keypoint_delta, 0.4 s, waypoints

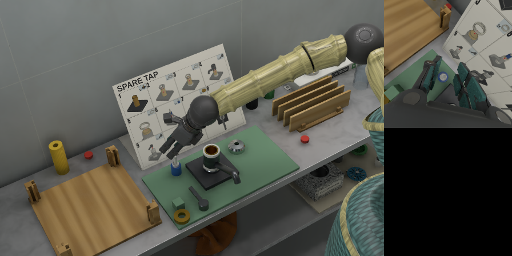R -132 1262 1295, -48 84 25, 46 0 89, 38. Camera 1390, -4 67 74, 100 5 0

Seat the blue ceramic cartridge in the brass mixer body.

R499551500500499500500499500
